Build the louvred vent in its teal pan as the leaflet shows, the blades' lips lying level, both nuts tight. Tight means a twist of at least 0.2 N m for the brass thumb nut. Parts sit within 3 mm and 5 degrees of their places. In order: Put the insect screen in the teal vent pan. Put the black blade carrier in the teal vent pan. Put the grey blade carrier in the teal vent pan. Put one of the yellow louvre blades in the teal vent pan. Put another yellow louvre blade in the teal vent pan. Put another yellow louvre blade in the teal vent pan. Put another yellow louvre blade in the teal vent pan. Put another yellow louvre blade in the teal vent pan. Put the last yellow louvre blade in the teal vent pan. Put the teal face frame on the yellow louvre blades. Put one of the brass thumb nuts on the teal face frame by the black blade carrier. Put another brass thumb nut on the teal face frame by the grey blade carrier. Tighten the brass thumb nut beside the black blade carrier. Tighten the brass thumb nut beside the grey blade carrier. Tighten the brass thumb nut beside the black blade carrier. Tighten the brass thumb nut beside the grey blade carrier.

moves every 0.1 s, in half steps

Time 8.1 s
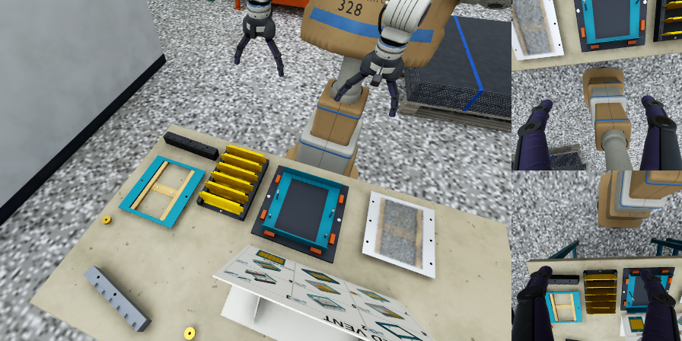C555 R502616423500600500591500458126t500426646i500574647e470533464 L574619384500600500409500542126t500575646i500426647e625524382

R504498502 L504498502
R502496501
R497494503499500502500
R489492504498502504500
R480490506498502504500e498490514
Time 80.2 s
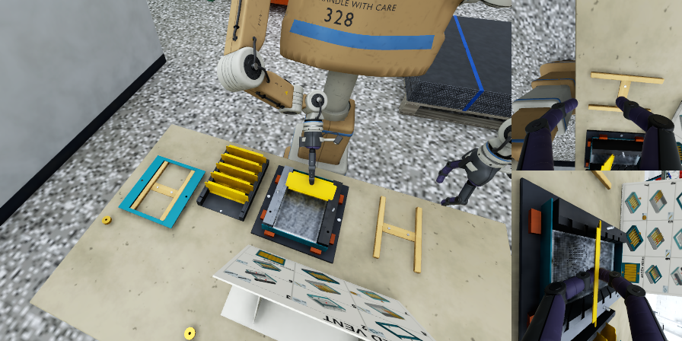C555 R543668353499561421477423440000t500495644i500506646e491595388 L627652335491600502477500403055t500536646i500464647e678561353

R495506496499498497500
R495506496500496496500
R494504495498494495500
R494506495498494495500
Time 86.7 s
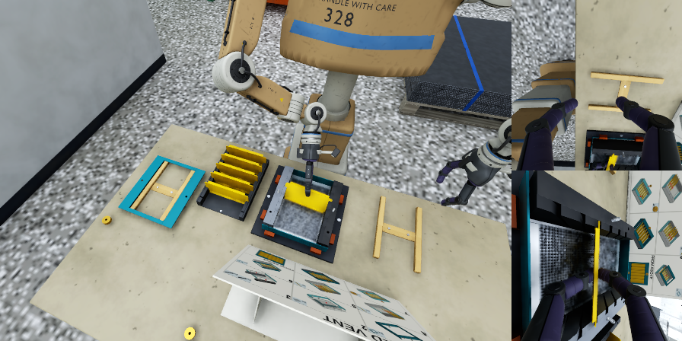C555 R540673347496565424475426438000t500492645i500508646e485600393 L627652335491600502477500403055t500536646i500464647e678561353

R503488512t500492500i500508500
R503482517t500491500i500509500
R503468523i500506500
R496456529t500498500
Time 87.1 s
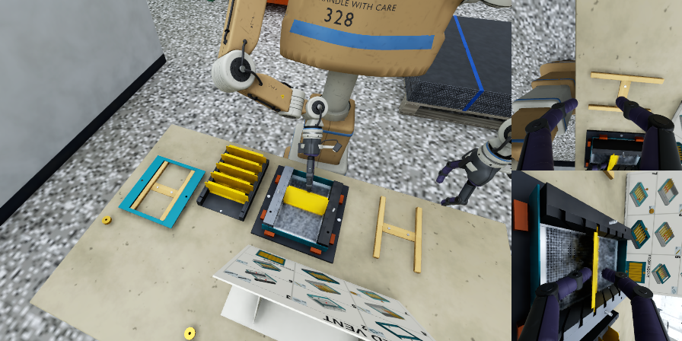C555 R541670350497565424475426438016t500483645i500516646e485598392 L627652335491600502477500403055t500536646i500464647e678561353

R458460520503500499500t500500501
R416472506506500496500
R387486497509500495500
R380496494511500494500e373474568
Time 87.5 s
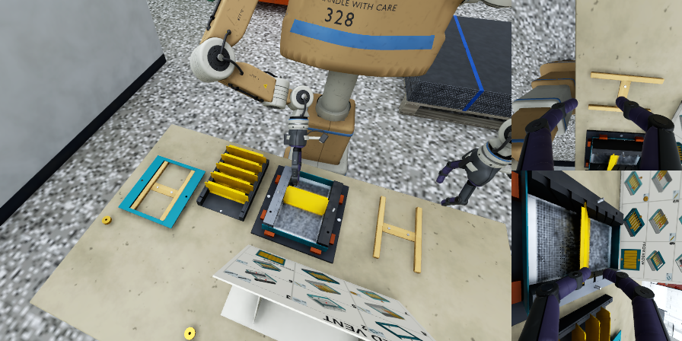C555 R527664352498568427474429435017t500483646i500516646e470591394 L627652335491600502477500403055t500536646i500464647e678561353

R391498494518498490500e374490599
R401498497524498487500e397492602
R397498495530498483500e425468574
R385500492546496477500e442438540
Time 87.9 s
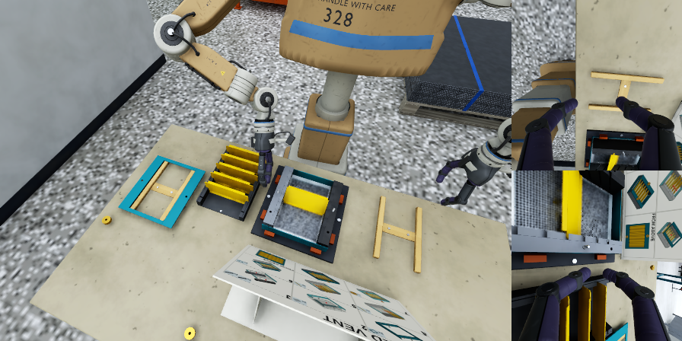C555 R504664350506579438469443424017t500483646i500517646e447586412 L627652336491600502477500403055t500536646i500464647e678561353

R379500491559496472500e463428509
R381500492564498470500e489440482
R398496493559498472500
R428494494544498476500
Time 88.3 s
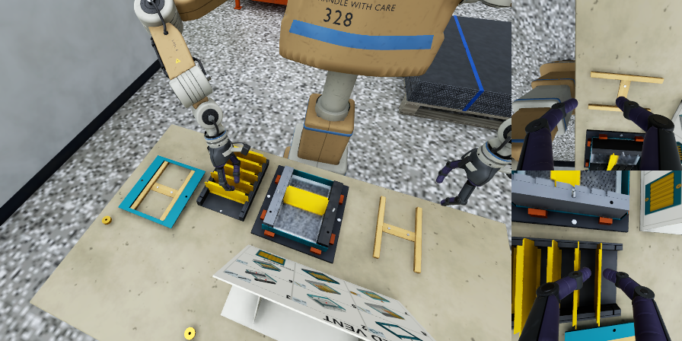C555 R480665350525594475464485408017t500483646i500517646e443574412 L627652335492600502477500403055t500536646i500464647e678561353

R456492495529498485500
R482494496
R498496499504500500500
hold
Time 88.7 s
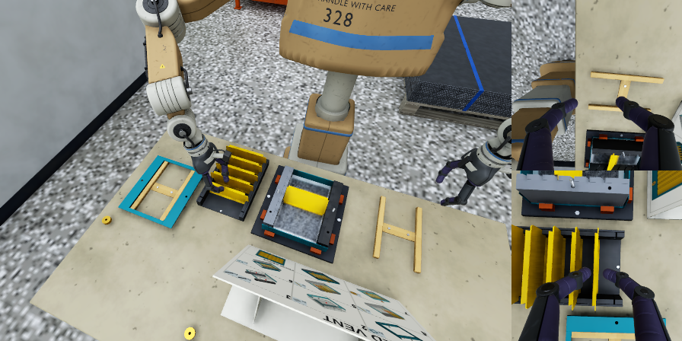C555 R475664349532594488464500407017t500483646i500517646e446573406 L627652335492600502477500403055t500536646i500464647e678561353

R501498503
hold
hold
R502498501
hold
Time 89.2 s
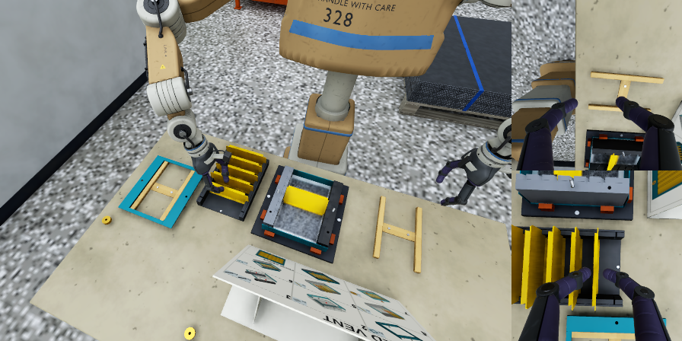C555 R475665349532594488464500407017t500483646i500517646e446573406 L627652335492600502477500403055t500536646i500464647e678561353

hold
hold
R504516502
R504534502
R502540501
